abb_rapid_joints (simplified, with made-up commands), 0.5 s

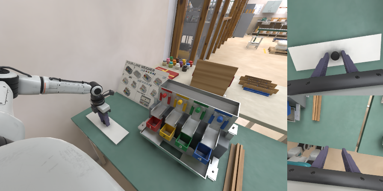R joints 93 77 -64 125 108 -113 52, 320 -334 1094, 0 0 -100, 0 -100 0, 49. L joints 101 85 -130 93 90 -61 5, 356 535 807, 0 0 -100, -3 -100 0, 46. Torso joints 393. Base. Head 38 37. Camera 139 53 1376, 63 49 -60, 61 -79 0
T_ROB_R: MoveAbsJ [93.4,77.0,-64.5,125.5,108.1,-112.7,52.3], v10, fine, tool0;
T_ROB_R: g_MoveTo 49.0;
T_ROB_L: MoveAbsJ [101.0,85.0,-130.1,92.5,89.6,-60.9,5.5], v10, fine, tool0;
T_ROB_L: g_MoveTo 45.5;
Set_torso [392.6];
Set_base [0.0,0.0,0.0];
Set_head [37.7,37.1];

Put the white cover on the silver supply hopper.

T_ROB_L: MoveAbsJ [100.9,84.9,-130.0,92.5,89.7,-60.9,5.5], v10, fine, tool0;
T_ROB_L: g_MoveTo 24.5;
